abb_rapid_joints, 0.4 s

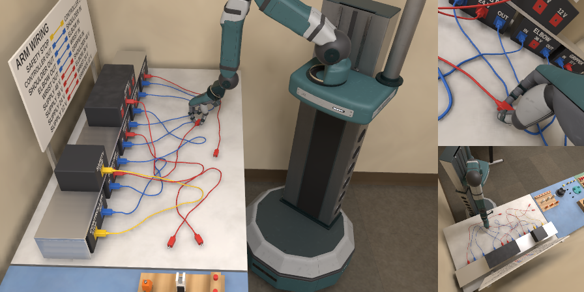R joints 64 53 125 -35 10, 278 -407 817, 10 3 -99, 30 -95 0, 5, tips 16 32 124, 16 60 124, 7 44 65. Torso joints 717. Base. Camera 1208 478 1814, -58 -48 -66, -65 76 1
MoveAbsJ [64.4,53.0,125.0,-35.4,10.4], vmax, fine, tool0;
g_MoveTo 5.0;
Set_thumb [15.8,32.2,124.1];
Set_index [16.0,60.3,124.5];
Set_middle [6.7,44.3,65.2];
Set_torso [717.2];
Set_base [0.0,0.0,0.0];

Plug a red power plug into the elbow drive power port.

MoveAbsJ [61.6,52.5,126.3,-36.5,-10.1], vmax, fine, tool0;
g_MoveTo 1.4;
Set_thumb [14.9,34.0,123.3];
Set_index [16.3,58.0,123.9];
Set_middle [6.7,44.3,67.1];
